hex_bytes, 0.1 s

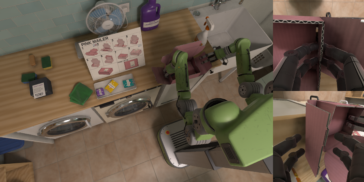R 529 1035 653, -68 73 -4, -68 -64 -36, 68, tips 18 -43 147, 18 41 147, -18 41 147, -18 -40 147. L 264 1092 565, -9 99 5, -95 -7 -30, 0, tips 19 8 145, 18 -6 146, -18 -6 146, -18 8 145. Base. Camera 2021, 2 93 36, 100 -2 0

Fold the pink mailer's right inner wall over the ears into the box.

8057F97F08177F77F4872800800800800800800800800800800800800800800800800800800FF0800800800800800800800800800800800800800800800
